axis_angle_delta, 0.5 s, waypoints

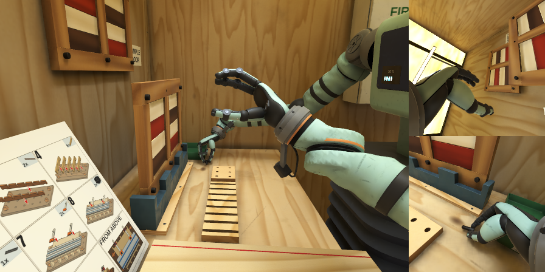R 533 -364 19, -5 54 -84, 100 10 0, 3, tips 13 27 104, 14 48 106, 5 37 57. L 464 145 315, 99 5 12, 5 71 -70, 60, tips 13 -3 105, 18 -75 106, 3 -75 106. Base. Camera 451 593 353, 9 -97 -24, -100 -9 -1

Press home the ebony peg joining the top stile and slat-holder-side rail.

right position: -0.1 0.1 1.6; rotation: 0.65 -0.66 0.38 0.1; gripper: 0.0; thumb: 0.0 0.5 -0.1; index: 0.1 -0.4 -0.1; middle: 0.0 0.0 -0.1
left position: 0.0 0.0 0.0; thumb: 0.0 0.0 0.0; index: 0.0 0.0 0.0; middle: 0.0 0.0 0.0
base: 0.0 0.0 0.0
